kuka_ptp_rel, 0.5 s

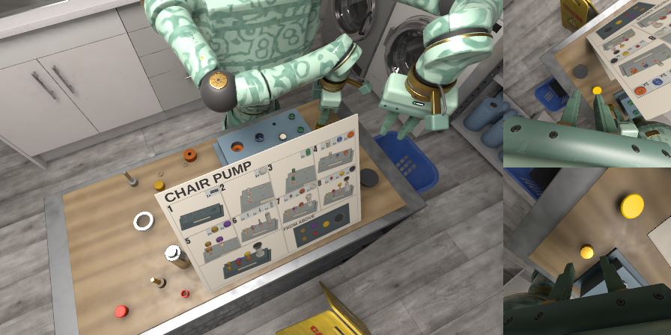R joints 85 -13 -88 89 116 -117 69, 332 141 79, -1 -1 -100, 95 -32 0, 43. L joints 106 32 -79 82 145 -134 67, 541 186 256, 0 -1 -100, -55 -84 1, 24. Torso joints 319. Base. Camera 817 -162 729, -48 8 -87, 22 98 -3

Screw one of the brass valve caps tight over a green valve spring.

R: PTP_REL {A1 -2.14, A2 -1.13, A3 -0.95, A4 -2.05, A5 -2.66, A6 0.99, A7 -1.70}
L: PTP_REL {A1 0.11, A2 0.05, A3 -0.01, A4 0.03, A5 0.12, A6 -0.06, A7 0.04}
